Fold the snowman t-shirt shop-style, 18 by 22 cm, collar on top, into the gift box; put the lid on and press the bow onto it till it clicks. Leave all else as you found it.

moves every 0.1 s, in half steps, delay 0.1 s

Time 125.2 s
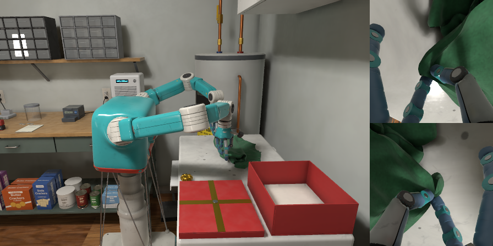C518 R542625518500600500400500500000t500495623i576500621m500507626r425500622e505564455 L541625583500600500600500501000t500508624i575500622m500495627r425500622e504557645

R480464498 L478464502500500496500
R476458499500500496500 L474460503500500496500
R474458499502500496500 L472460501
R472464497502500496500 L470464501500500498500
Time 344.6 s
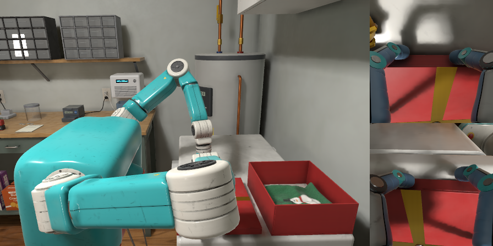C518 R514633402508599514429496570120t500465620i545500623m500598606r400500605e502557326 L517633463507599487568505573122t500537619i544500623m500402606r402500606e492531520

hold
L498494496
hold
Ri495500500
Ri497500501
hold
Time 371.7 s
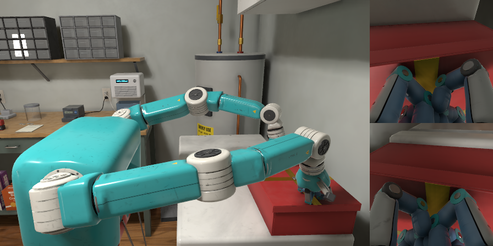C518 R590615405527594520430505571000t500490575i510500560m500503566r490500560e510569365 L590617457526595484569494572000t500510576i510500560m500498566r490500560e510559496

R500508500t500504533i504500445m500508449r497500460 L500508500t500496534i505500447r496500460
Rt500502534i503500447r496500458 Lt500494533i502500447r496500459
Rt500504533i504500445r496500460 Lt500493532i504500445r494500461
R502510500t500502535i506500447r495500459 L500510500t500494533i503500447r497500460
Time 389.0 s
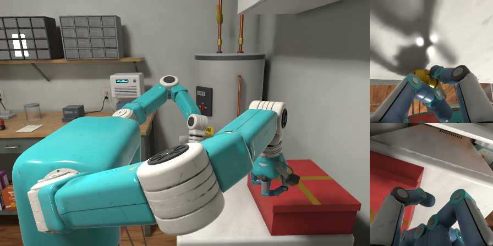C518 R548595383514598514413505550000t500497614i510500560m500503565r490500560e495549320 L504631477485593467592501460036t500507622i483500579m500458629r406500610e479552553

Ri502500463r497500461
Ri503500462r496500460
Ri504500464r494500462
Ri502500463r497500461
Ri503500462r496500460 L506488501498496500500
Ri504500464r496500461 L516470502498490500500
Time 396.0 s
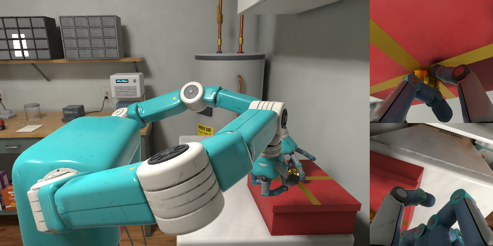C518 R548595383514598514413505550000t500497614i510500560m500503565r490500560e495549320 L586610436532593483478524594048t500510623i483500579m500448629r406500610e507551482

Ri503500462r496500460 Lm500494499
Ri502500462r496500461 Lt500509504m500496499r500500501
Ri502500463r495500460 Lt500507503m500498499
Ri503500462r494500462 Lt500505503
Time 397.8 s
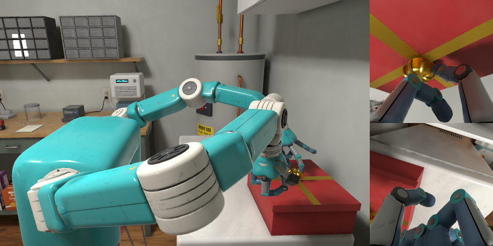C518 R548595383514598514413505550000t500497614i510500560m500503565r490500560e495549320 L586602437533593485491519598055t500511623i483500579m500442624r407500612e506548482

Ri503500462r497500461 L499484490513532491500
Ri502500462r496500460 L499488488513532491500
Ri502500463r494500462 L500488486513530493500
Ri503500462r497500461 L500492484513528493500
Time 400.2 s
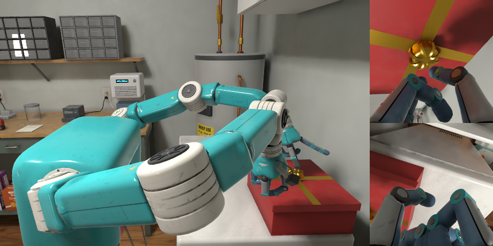C518 R548595383514598514413505550000t500497614i510500560m500503565r490500560e495549320 L587598431537592486535500594005t500505622i483500579m500487624r407500612e505550477

Ri501500463r494500462
Ri502500462r497500461 Lt500499499
Ri504500464r496500460 Lt500498499
Ri501500463r496500461
Ri502500462r495500460 Lt500498499
Ri504500464r494500462
Ri501500463r496500461
Ri502500462r496500460
Ri504500464r494500462
Ri502500463r497500461
Ri502500462r496500460
Ri504500464r494500462
Ri502500463r497500461
Ri502500462r496500460
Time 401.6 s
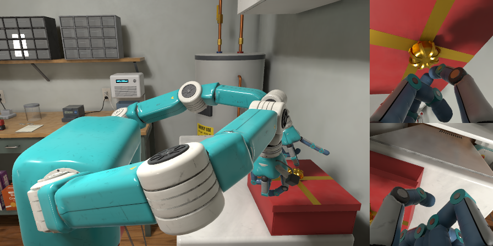C518 R548595383514598514413505550000t500497614i510500560m500503565r490500560e495549320 L587598431537592486535500594000t500505622i483500579m500494622r407500612e505550477

Ri504500464r496500461
Ri502500463r495500460
Ri503500462r494500462
Ri504500464r496500461
Ri502500463r496500460
Ri503500462r494500462
Ri504500464r497500461
Ri502500463r496500460
Ri503500462r494500462
Ri502500462r497500461
Ri502500464r496500460 L498500500
Ri501500463r496500461 L498504502
Ri502500462r495500460 L498508504
Ri502500464r494500462 L498510504
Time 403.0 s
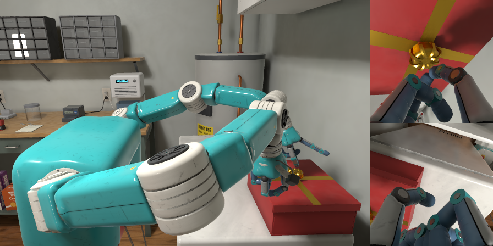C518 R548595383514598514413505550000t500497614i510500560m500503565r490500560e495549320 L587599432537592486535500594000t500505622i483500579m500494622r407500612e506550477

Ri501500463r496500461 L498512502
Ri502500462r496500460 L498512500
Ri504500464r494500462 L498510500
Ri501500463r497500461 L500508500
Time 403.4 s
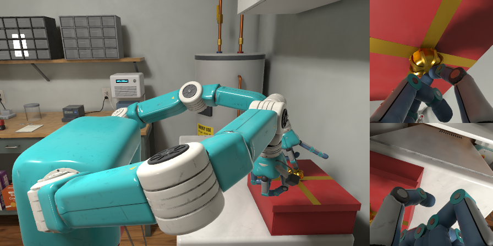C518 R548595383514598514413505550000t500497614i510500560m500503565r490500560e495549320 L587602432537592486535500594000t500505622i483500579m500494622r407500612e506551478

Ri502500462r496500460 L500506500
Ri504500464r494500462 L498504500t500497497
Ri501500463r497500461 L498504500t500495494
Ri502500462r496500460 L498504500m500503499
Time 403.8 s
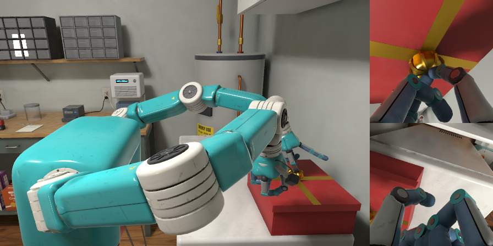C518 R548595383514598514413505550000t500497614i510500560m500503565r490500560e495549320 L588603432537592486535500594000t500504620i483500579m500494621r407500612e506551478

Ri504500464r496500461 Lt500496498m500505499
Ri502500463r495500460 Lt500498500m500506499
Ri502500462r494500462 Lt500498501m500508499
Ri504500464r496500461 Lt500498501m500508498
Ri502500463r496500460 Lt500498500m500507497
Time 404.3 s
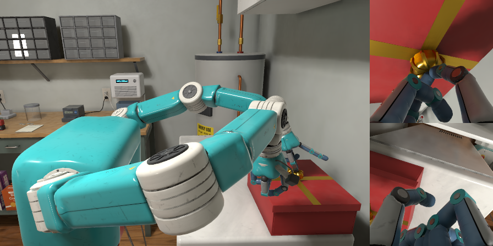C518 R548595383514598514413505550000t500497614i510500560m500503565r490500560e495549320 L587603432537592486535500594000t500506623i483500579m500497623r407500612e506551478

Ri503500462r494500462 L500506502m500506495
Ri504500464r497500461 L500508502m500503496
Ri502500463r496500460 Lt500497498m500501498
Ri503500462r494500462 L500510500t500494494m500501499
Ri504500464r497500461 Lm500501499
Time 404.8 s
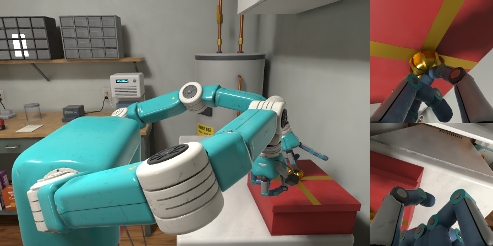C518 R548595384514598514413505550000t500497614i510500560m500503565r490500560e495549320 L588604432537592486535500594000t500505621i483500579m500495621r407500612e506551478

Ri502500463r496500460 Lt500494494m500502499
Ri503500462r496500461 L498508500t500496499
Ri502500462r495500460 L498508500t500498500m500503500
Ri502500464r494500462 Lt500498501m500504501
Ri503500462r496500461 Lt500499500
Ri502500462r496500460 Lt500498500m500505500
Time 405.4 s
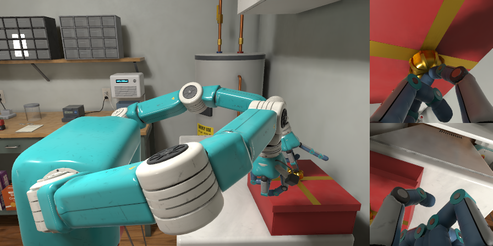C518 R548595383514598514413505550000t500497614i510500560m500503565r490500560e495549320 L588603432537592486535500594000t500506622i483500579m500497622r407500612e506551478

Ri502500464r494500462 Lm500504499
Ri501500463r497500461 L500512502m500503498
Ri502500462r496500460 L500514502m500501497
Ri504500464r494500462 L500516502m500498498
Ri501500463r497500461 L500516500t500494495m500498498
Ri502500462r496500460 L498516498t500494494m500501497
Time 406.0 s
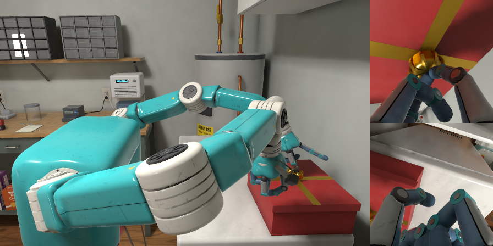C518 R548595384514598514413505550000t500497614i510500560m500503565r490500560e495549320 L588604432538592486535500594000t500504621i483500579m500494621r407500612e506551478

Ri504500464r496500461 Lm500503498
Ri501500463r495500460 Lm500505500
Ri502500462r494500462 Lt500498500m500510499
Ri504500464r496500461 L498512500t500499501m500510499
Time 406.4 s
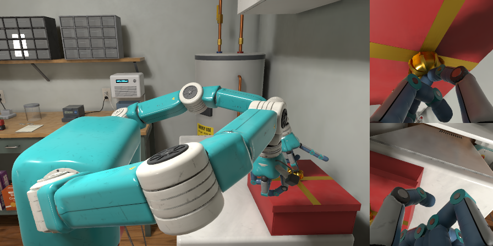C518 R548595383514598514413505550000t500497614i510500560m500503565r490500560e495549320 L588604432538592486535500594000t500504619i483500579m500495619r407500612e506551478

Ri502500463r496500460 Lt500499501m500510498
Ri502500462r494500462 L500518502m500509498
Ri504500464r497500461 L500520502t500498500m500508498
Ri502500463r496500460 L502522504m500506498
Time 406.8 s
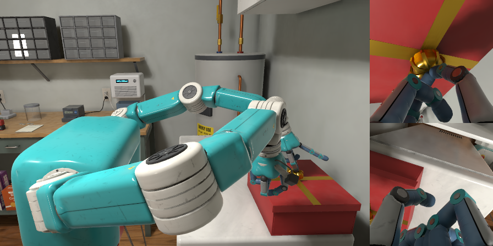C518 R548595383514598514413506550000t500497614i510500560m500503565r490500560e495549320 L588604432538591486535500594000t500507622i483500579m500498622r407500612e506551478

Ri503500462r494500462 L502524504t500497499m500503497
Ri504500464r497500461 Lm500501497
Ri502500463r496500460 Lt500495497m500497498
Ri503500462r496500461 Lt500490492m500498498
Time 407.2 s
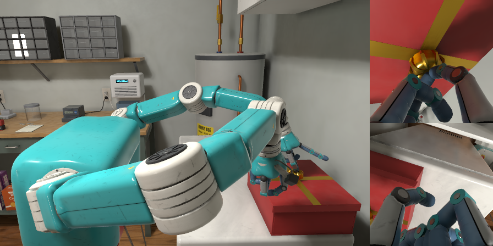C518 R548595383514598514413505550000t500497614i510500560m500503565r490500560e495549320 L588604432538591486535500594000t500505620i483500579m500496620r407500612e506552478

Ri504500464r495500460 Lt500489491
Ri502500463r494500462 Lt500489491m500502501
Ri503500462r496500461 Lt500496499m500502501
Ri502500462r496500460 L498520500t500500502m500502501
Ri502500464r494500462 Lt500501503
Ri501500463r497500461
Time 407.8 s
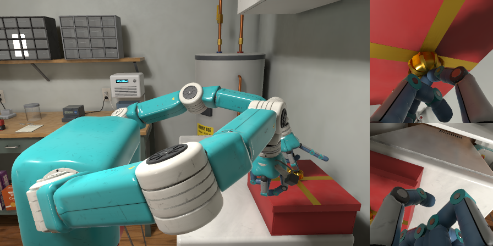C518 R548595383514598514413506550000t500497614i510500560m500503565r490500560e495549320 L588604432538591486535500594000t500502619i483500579m500494619r407500612e507552478

Ri502500462r496500460 Lt500500501
Ri504500464r494500462 Lt500498497
Ri501500463r497500461 Lt500497495
Ri502500462r496500460 Lt500499498m500501500
Ri504500464r496500461 L498518500t500496497
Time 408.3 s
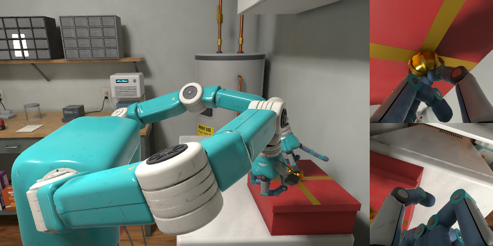C518 R548595383514598514413505550000t500497614i510500560m500503565r490500560e495549320 L588604432538591486535500594000t500504618i483500579m500495618r407500612e507552478

Ri501500463r495500460 L496514500t500496499
Ri502500462r494500462 L496508500t500497499
Ri504500464r496500461 L496502500t500498500
Ri502500463r496500460 L494498499t500498500
Ri502500462r494500462 L494494499500502502500
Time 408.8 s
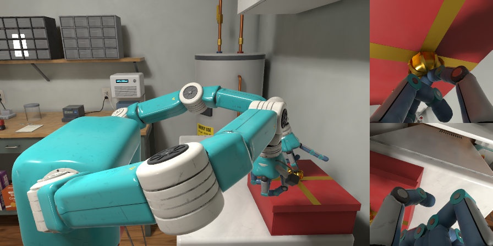C518 R548595383514598514413505550000t500497614i510500560m500503565r490500560e495549320 L588604432537592486535500594000t500503619i483500579m500494619r407500612e506551478

Ri504500464r497500461 L494490501500508502500
Ri502500463r496500460 L496486500500512500500t500498499
Ri503500462r494500462 L498486502500514498500
Ri504500464r497500461 L498488500500514498500
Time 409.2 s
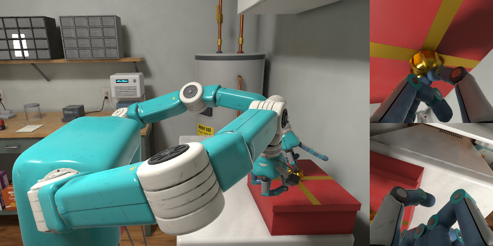C518 R548595384514598514413505550000t500497614i510500560m500503565r490500560e495549320 L587602432536592484541500591000t500503619i483500579m500492620r407500612e506551480

Ri502500463r496500460 L498490500500512500500
Ri503500462r496500461 L500492500500508500500
Ri504500464r495500460 L500496500500504500500
Ri502500463r494500462
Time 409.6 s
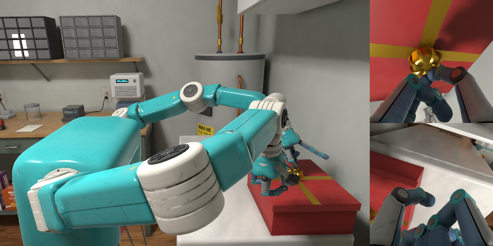C518 R548595383514598514413505550000t500497614i510500560m500503565r490500560e495549320 L588601432535592481548500588000t500503619i483500579m500492620r407500612e507551480

Ri503500462r496500461
Ri502500462r496500460
Ri502500464r494500462 Lt500507501m500494501
Ri501500463r497500461 Lm500496500
Ri502500462r496500460 Lt500507501m500496500
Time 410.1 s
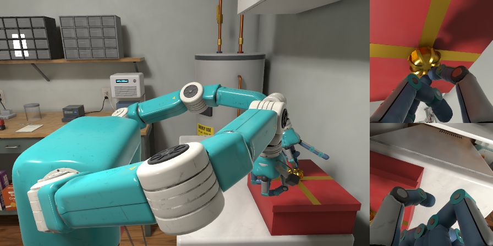C518 R548595383514598514413505550000t500497614i510500560m500503565r490500560e495549320 L588601432534592481548500588005t500508620i483500579m500490620r407500612e507551480

Ri504500464r494500462 Lt500507501m500495500
Ri501500463r497500461 Lt500507501m500494501
Ri502500462r496500460 Lt500507500m500494501
Ri504500464r496500461 Lt500507500m500493501
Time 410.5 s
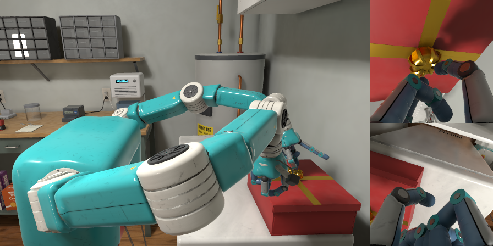C518 R548595383514598514413505550000t500497614i510500560m500503565r490500560e495549320 L588601432534592481548500588019t500516621i483500579m500484621r407500612e507551480

Ri501500463r495500460 Lt500507500m500493501
Ri502500462r494500462 Lt500507500m500493502
Ri504500464r496500461 Lt500507499m500493501
Ri502500463r496500460 Lt500508500m500493501
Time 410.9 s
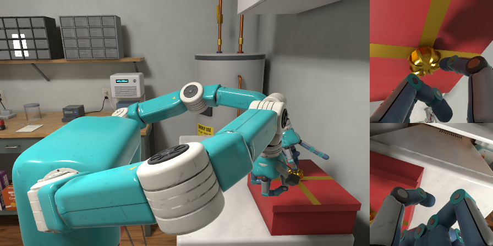C518 R548595383514598514413505550000t500497614i510500560m500503565r490500560e495549320 L588601432534592481548500588035t500525621i483500579m500476622r407500612e507551480

Ri502500462r494500462 Lt500510502m500493500
Ri504500464r497500461 Lm500493501
Ri502500463r496500460
Ri503500462r494500462
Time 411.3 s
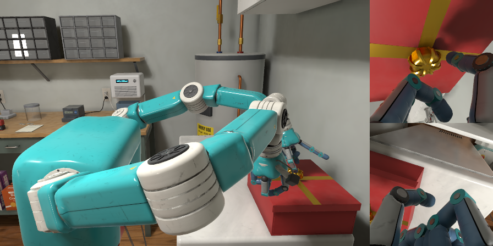C518 R548595383514598514413505550000t500497614i510500560m500503565r490500560e495549320 L588601432534592481548500588053t500534623i483500579m500468623r407500612e507551480

Ri504500464r497500461
Ri502500463r496500460 L496498500
Ri503500462r496500461 L496500500
Ri504500464r495500460 L498502500
Ri502500463r494500462 L498506500
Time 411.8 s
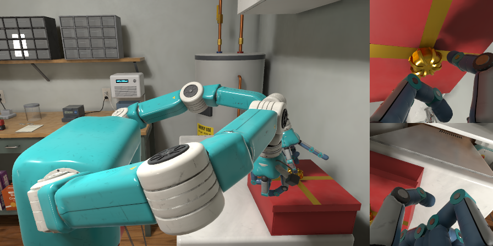C518 R548595384514598514413505550000t500497614i510500560m500503565r490500560e495549320 L587602432534592481548500588054t500534623i483500579m500467624r407500612e507551480

Ri503500462r496500461 L498510500
Ri502500462r496500460 L498512500
Ri502500464r494500462 L498514500
Ri501500463r497500461 L498514500
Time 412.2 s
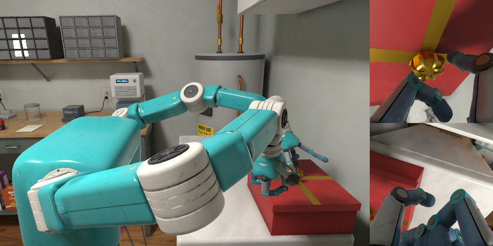C518 R548595384514598514413505550000t500497614i510500560m500503565r490500560e495549320 L587605432534592481548500588054t500534623i483500579m500467624r407500612e507552481

Ri502500462r496500460 L498510500
Ri504500464r494500462 L498508500
Ri501500463r497500461 L498506500
Ri502500462r496500460 L498504500
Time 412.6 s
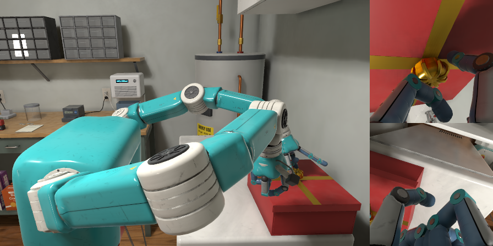C518 R548595383514598514413505550000t500497614i510500560m500503565r490500560e495549320 L587608432534592481548500588054t500534623i483500579m500467624r407500612e508553481

Ri504500464r496500461
Ri501500463r495500460
Ri502500462r494500462
Ri504500464r496500461
Ri502500463r496500460 Lt500492500m500506500
Ri502500462r494500462 Lt500491501m500504501
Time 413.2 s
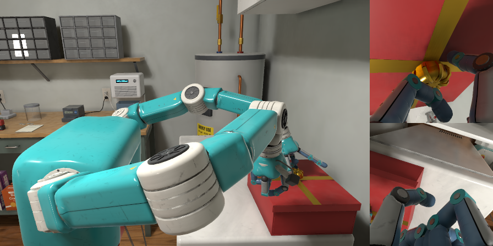C518 R548595383514598514413505550000t500497614i510500560m500503565r490500560e495549320 L587608432534592481548500588051t500533623i483500579m500468624r407500612e508553481

Ri504500464r497500461 Lt500491500m500504501
Ri502500463r496500460 Lt500495500m500504501
Ri503500462r494500462 Lt500497500m500505500
Ri504500464r497500461 Lm500506500
Ri502500463r496500460 Lt500498500m500506500
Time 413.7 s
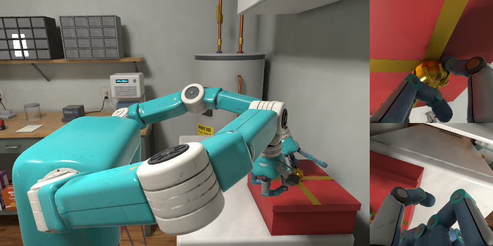C518 R548595383514598514413505550000t500497614i510500560m500503565r490500560e495549320 L587608432534592481548500588037t500525624i483500579m500474625r407500612e508553481

Ri503500462r496500461 Lt500496499m500507499
Ri504500464r495500460 Lt500495499
Ri502500463r494500462 Lt500494498m500507498
Ri503500462r496500461 Lt500493497
Ri502500462r496500460
Ri502500464r494500462
Ri501500463r497500461
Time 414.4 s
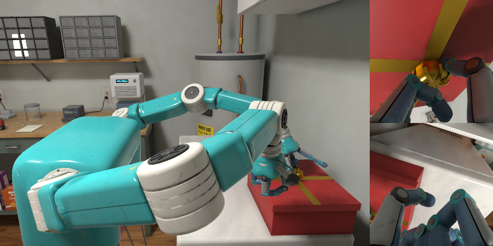C518 R548595383514598514413505550000t500497614i510500560m500503565r490500560e495549320 L587608432534592481548500588036t500523623i483500579m500474626r407500612e508553481

Ri502500462r496500460 L498496500
Ri504500464r494500462
Ri501500463r497500461 L498494500
Ri502500462r496500460 L498492500
Ri504500464r496500461 L498490500
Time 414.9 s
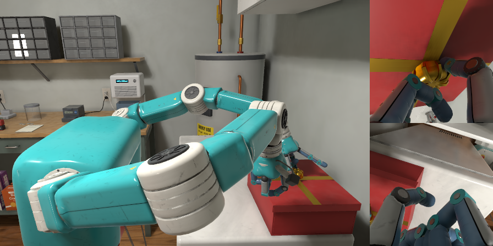C518 R548595383514598514413505550000t500497614i510500560m500503565r490500560e495549320 L587608432534592481548500588036t500523623i483500579m500473626r407500612e508553481

Ri502500463r495500460
Ri502500462r494500462 L498494500
Ri504500464r496500461
Ri502500463r496500460
Ri503500462r494500462
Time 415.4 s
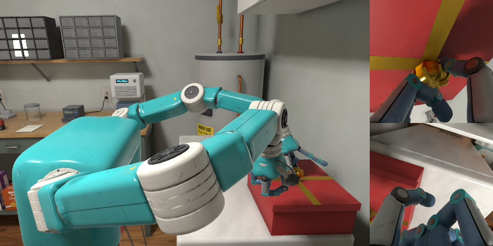C518 R548595383514598514413505550000t500497614i510500560m500503565r490500560e495549320 L587607432534592481548500588036t500523623i483500579m500473626r407500612e507553481

Ri504500464r497500461 Lt500501501
Ri502500463r496500460 L498494500
Ri503500462r494500462 L498490500
Ri504500464r497500461 L498484500t500498499
Ri502500463r496500460 L498484500t500495497
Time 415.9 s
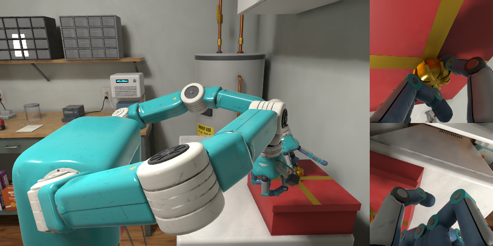C518 R548595383514598514413505550000t500497614i510500560m500503565r490500560e495549320 L587606432534592481548500588037t500526624i483500579m500476625r407500612e507552481

Ri503500462r496500461 L498486500t500492496
Ri502500462r495500460 L498488500
Ri502500464r494500462 L498490500
Ri501500463r496500461 L498492500
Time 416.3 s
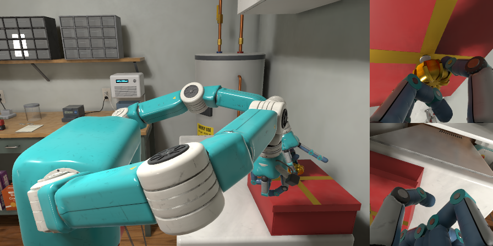C518 R548595383514598514413505550000t500497614i510500560m500503565r490500560e495549320 L587603432534592481548500588036t500524623i483500579m500474626r407500612e507552481

Ri502500462r496500460
Ri504500464r494500462
Ri501500463r497500461
Ri502500462r496500460
Ri504500464r494500462
Ri502500463r497500461
Ri502500462r496500460 L498498500
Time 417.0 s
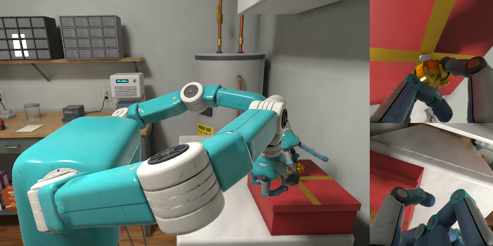C518 R548595383514598514413505550000t500497614i510500560m500503565r490500560e495549320 L587603432534592481548500588036t500524622i483500579m500474626r407500612e507552481

Ri504500464r496500461 L498502498
Ri502500463r495500460 L498506498
Ri503500462r494500462 L498510500
Ri504500464r496500461 L498512500
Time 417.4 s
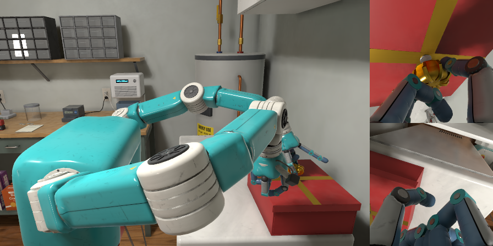C518 R548595383514598514413505550000t500497614i510500560m500503565r490500560e495549320 L587605432534592481548500588036t500524622i483500579m500474626r407500612e507552481

Ri502500463r496500460 L498510500
Ri503500462r494500462 L498508500
Ri504500464r497500461 L498506500
Ri502500463r496500460 L498504500
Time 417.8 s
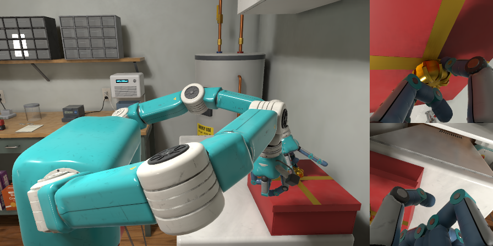C518 R548595383514598514413505550000t500497614i510500560m500503565r490500560e495549320 L587608432534592481548500588036t500524622i483500579m500474626r407500612e508553481

Ri503500462r494500462 L498502500
Ri502500462r497500461 L498502500
Ri502500464r496500460
Ri501500463r496500461 L500502500t500499501
